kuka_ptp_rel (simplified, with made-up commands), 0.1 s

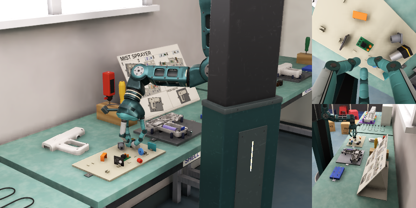R joints -42 -12 100 38 -79 101, 216 209 79, 1 -1 -100, 44 -90 1, 18, tips 0 -18 153, 15 9 152, -15 8 153. Torso joints 820. Base. Camera -1048 878 674, 81 -50 -30, -52 -85 0

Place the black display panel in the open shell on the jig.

PTP_REL {A1 -2.48, A2 1.00, A3 -0.85, A4 -0.53, A5 1.40, A6 2.14}
GRIP(17.6)
